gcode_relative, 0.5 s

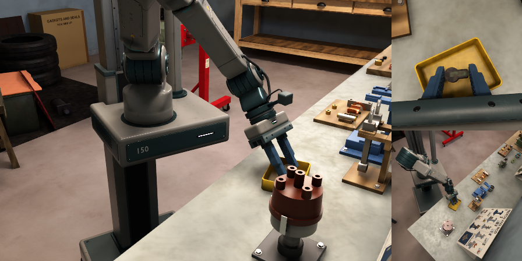R 484 166 39, 58 17 -80, 28 -96 -1, 37. Camera 1053 -388 490, -79 44 -42, 48 88 0

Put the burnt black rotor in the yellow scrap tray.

G91 G1 X0.0 Y-0.1 Z-9.1 A0.0 B0.0 C0.0 S10.0
